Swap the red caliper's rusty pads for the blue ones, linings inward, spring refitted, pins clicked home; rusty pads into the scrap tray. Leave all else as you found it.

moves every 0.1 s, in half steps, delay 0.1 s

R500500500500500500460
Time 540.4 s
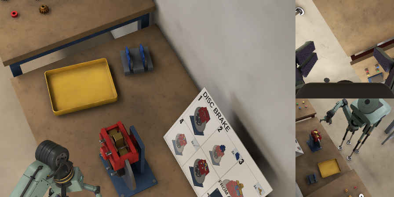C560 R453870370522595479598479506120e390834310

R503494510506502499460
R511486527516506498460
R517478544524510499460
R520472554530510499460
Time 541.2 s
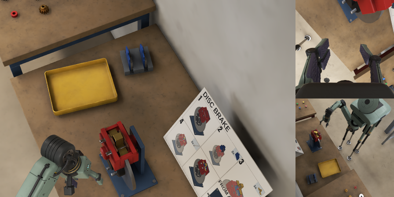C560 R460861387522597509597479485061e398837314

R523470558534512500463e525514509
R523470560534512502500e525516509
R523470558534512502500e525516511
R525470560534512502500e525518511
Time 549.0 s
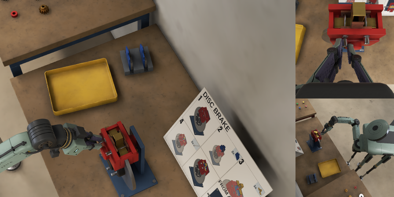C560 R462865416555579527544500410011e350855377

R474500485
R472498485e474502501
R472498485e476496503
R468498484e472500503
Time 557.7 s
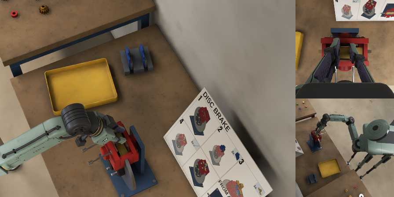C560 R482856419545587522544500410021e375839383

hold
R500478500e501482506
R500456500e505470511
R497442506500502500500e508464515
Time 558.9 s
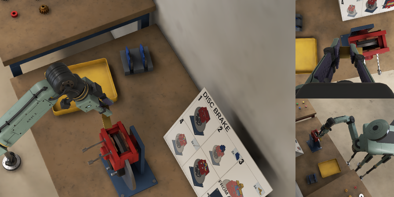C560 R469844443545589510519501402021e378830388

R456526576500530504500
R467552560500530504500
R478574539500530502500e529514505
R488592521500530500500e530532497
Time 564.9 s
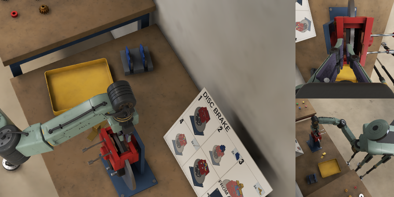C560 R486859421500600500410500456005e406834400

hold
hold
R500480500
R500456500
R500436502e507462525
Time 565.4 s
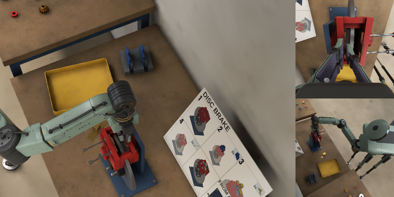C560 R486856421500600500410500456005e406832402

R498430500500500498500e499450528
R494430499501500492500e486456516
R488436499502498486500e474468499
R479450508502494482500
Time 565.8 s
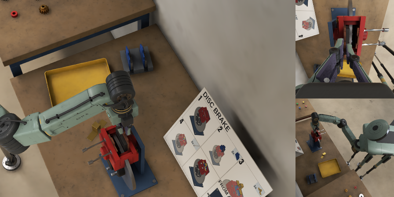C560 R485844421502600501410502456005e406825405

R468466522498490482500
R458486539494482481500
R450498554490476481500
R445502561488472479500e446504468
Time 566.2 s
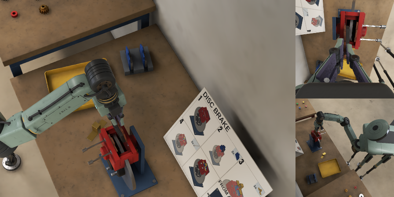C560 R478837427518598499417515447005e393823398

R443502563486470482500e451502475
R445506563486470482500e461506478
R447508565488470483500e470508481
R445516565486470485500
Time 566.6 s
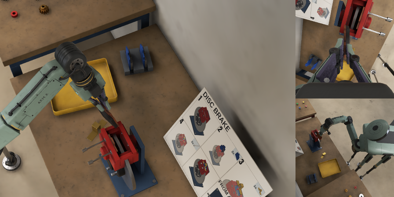C560 R466838440533594494433519429005e384824393

R445524565487468489500
R451532562485466494500
R456540557486466498500
R460548555484466502500e512510499
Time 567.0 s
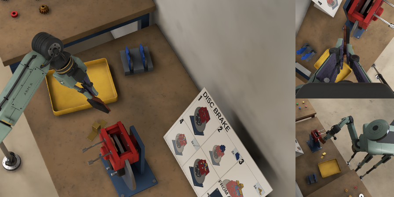C560 R455844454542590493453515413005e383827391

R462554555485464506500e516506502
R464556551483466508500
R466558550483468508500
R466560550479470508500
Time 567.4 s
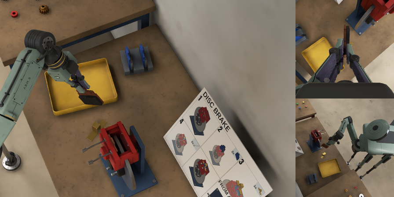C560 R447856465540591492476502403005e388828392

R468558550477472509500
R468556552475474509500
R470554552473474509500
R472552550471478509500e570480562
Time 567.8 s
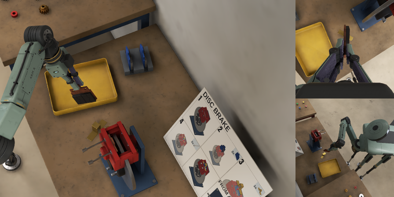C560 R441867474537592485494486401005e395825398

R472550550469480508500e579484575
R474550551469482508500e583484591
R474546551466484506500e586492599
R474546549466484506500e579496610
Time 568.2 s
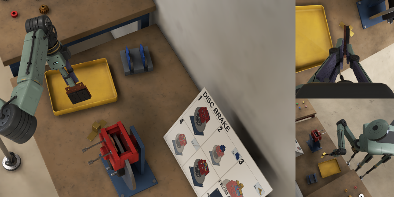C560 R435880486534588468511462408005e415820419

R474548551467482508500e564488619
R476546551467484508500
R474548551466484506500
R475550549468484506500
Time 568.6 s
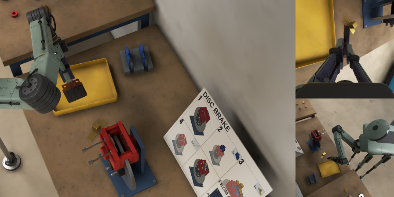C560 R430890497535579450524441423005e428818446

R475554547471484507500
R480560539477486507500
R487562526484490504500
R493560513490496501500
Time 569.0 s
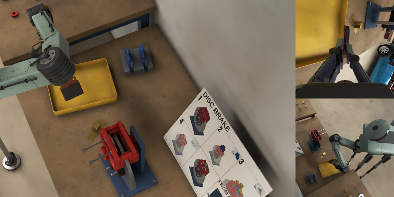C560 R425903506537570439534428439005e435826468

R496552504496498500500e512528531
R498544502e503510522
R498536500e502506518
R500520502e501504512
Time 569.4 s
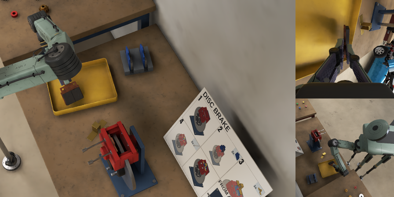C560 R425914507538568437535427442005e436830474

hold
hold
hold
R500498498500500500518
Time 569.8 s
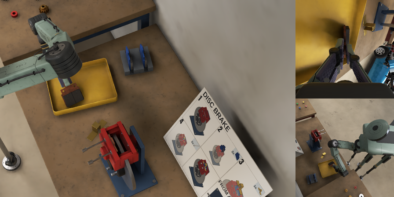C560 R425915507538569438535427441005e436830474

hold
hold
R498496502
R492484515
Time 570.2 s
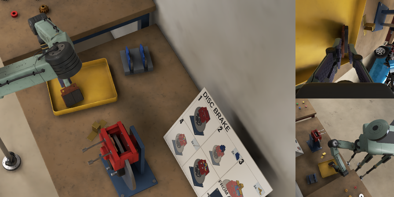C560 R425915507538569438535427441023e436830474

R483470528
R486460538502496502500
R496462539504492504496
R520468532511484507500
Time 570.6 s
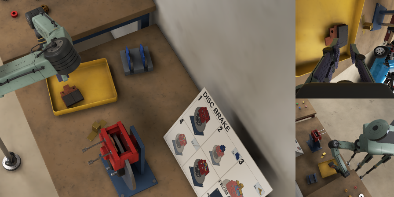C560 R422910512538569439536428441024e435828477

R541476523515476508500
R554478518519470510500e496484428
R554480518519468510500e497492424
R557480520521468512500e507524419
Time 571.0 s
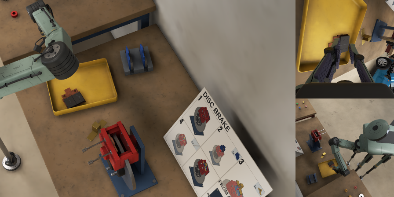C560 R431903518543578455552438441020e434825464

R554482518519470512500e512542416
R556482518521468512500
R556480518521468510500
R557480520519468510500
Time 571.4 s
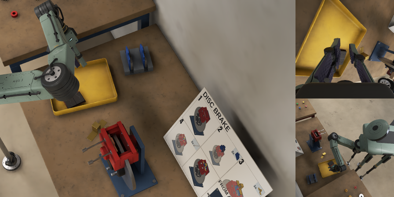C560 R443899522543587477570452447020e435832447

R559482521518468512500
R563486523514468513500e497528456
R565488525511466511500
R569488526507464511500
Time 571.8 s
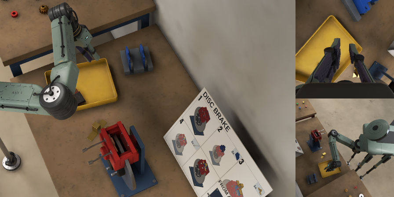C560 R456895526538592497584464460020e435838437

R572492528503464512500
R576494531499464512500
R576498531497462510500e516518532
R574500532493464511500
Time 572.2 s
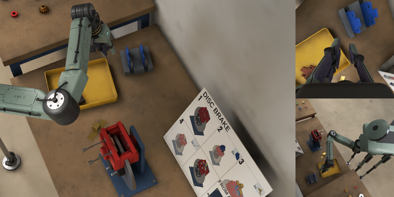C560 R469894532530595507594472480020e437844439

R576500531493464509500
R576500533491462509500
R572502532493464509500
R562500527493470507500e512504567
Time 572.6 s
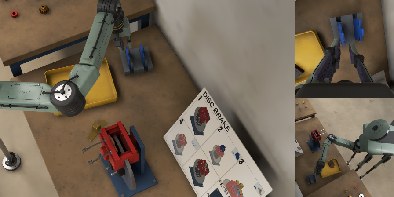C560 R487894539518598508598481511020e442848454

R546500519495478505500e506500552
R523498511e501498526
R507500505500496500500
hold
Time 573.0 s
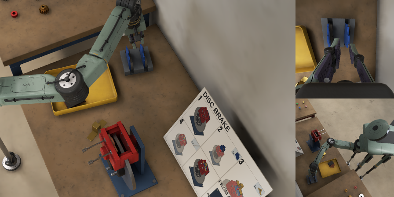C560 R496894542513599508596485524020e442848461

hold
R513516505493504509500
R523532509488506518500
R521548512488506519500
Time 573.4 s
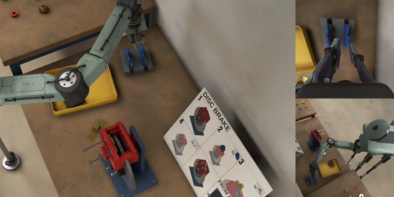C560 R496894542511599506596488524020e443848463

R515552508491504513500
R508546503497502506500
R502538502
R500522500
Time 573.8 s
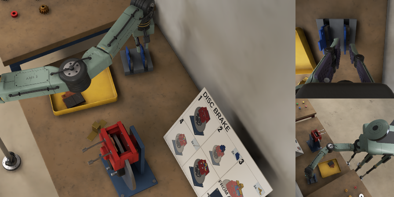C560 R500905544500600500598500521020e443855474

R500508500
hold
hold
R500500500500500500480
hold
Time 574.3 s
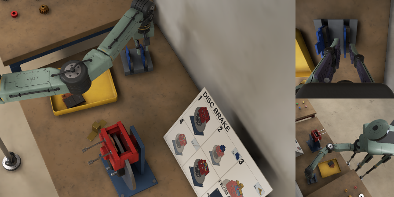C560 R500907544501600500598499521020e444856474

hold
hold
hold
hold
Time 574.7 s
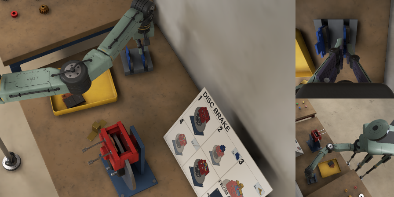C560 R500907544501600500598499521005e444856474

hold
hold
hold
hold
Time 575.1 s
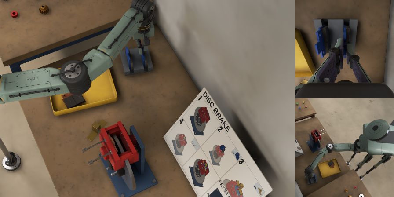C560 R500907544501600500598499521005e444856474

R500474500e499480506
R500448500e495468507
R500422500e493462513
R500410500e490456517
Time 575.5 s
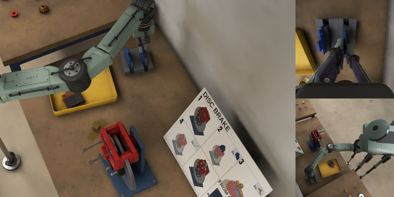C560 R500901544500600500598500521005e443851475

R498402496500504498500e487450512
R495406489502508496500e490454497
R489418471505518491500e493460455
R481436454509528489500e495466418
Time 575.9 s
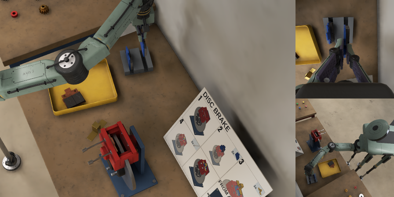C560 R500883543502600500598498518005e441843477

R478456446511532489500e490476398
R475468442513534488500e488482399
R475476444511534489500e483484407
R475478444511536487500e480484414
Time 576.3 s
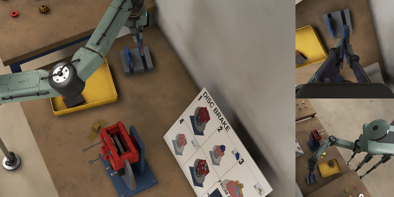C560 R495873533512599506599488496005e439837457

R477476444511536487500e474484416
R477476444511534489500e471486423
R477476442511536491500e467486427
R477476444513536490500e466486431
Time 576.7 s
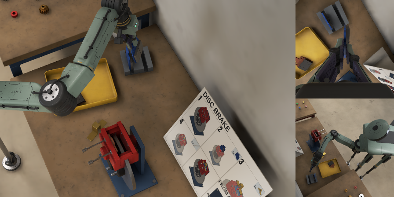C560 R490869521524597509593480470005e434834439

R478476446513536490500
R477474444511536491500e471502441
R479474444511534493500e478518448
R482476446513536492500
